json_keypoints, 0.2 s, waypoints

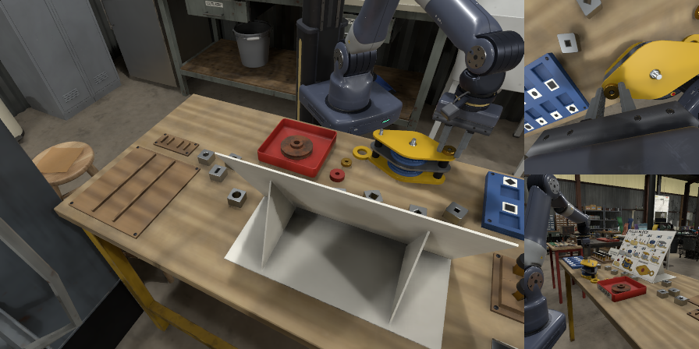R 533 -49 100, 1 -1 -100, -85 -53 0, 26. Camera 916 -630 607, -67 22 -70, 36 93 -6
{"arm": {"points": [531.9, -48.0, 219.8, 552.5, -37.0, 99.9, 513.1, -61.5, 99.8]}}

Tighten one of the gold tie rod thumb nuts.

{"arm": {"points": [532.0, -48.0, 220.9, 542.0, -53.2, 101.0, 523.4, -45.1, 100.8]}}
